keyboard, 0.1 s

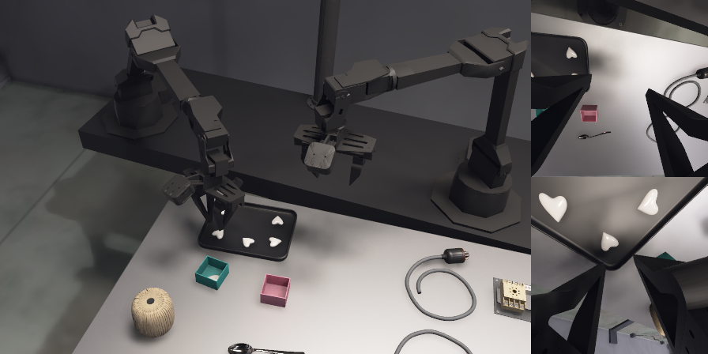R -106 808 764, -4 98 -17, 70 -9 -71, 35. L 139 692 779, 7 100 1, 92 -6 -38, 66. Camera 868, 0 66 75, 100 0 0

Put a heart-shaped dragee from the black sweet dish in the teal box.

R> f3 w2 i1 q2 j1
